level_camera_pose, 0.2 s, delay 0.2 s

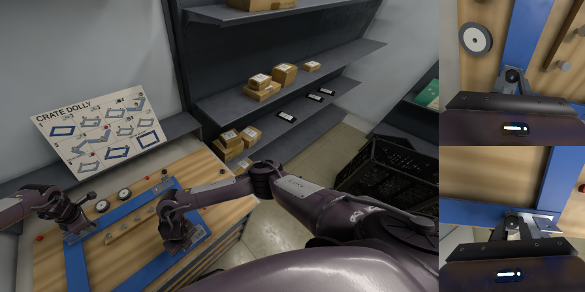R -135 736 151, 0 100 0, 65 0 76, 27. L -542 736 214, 0 100 0, 74 0 -67, 27. Base. Camera 792, 0 74 68, 100 0 0
R466684288500600500565500576027 L364684303500600500574500433027 B500500500

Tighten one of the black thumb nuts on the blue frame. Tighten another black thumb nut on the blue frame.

R466684288500600500566500575048 L365684303500600500573500432048
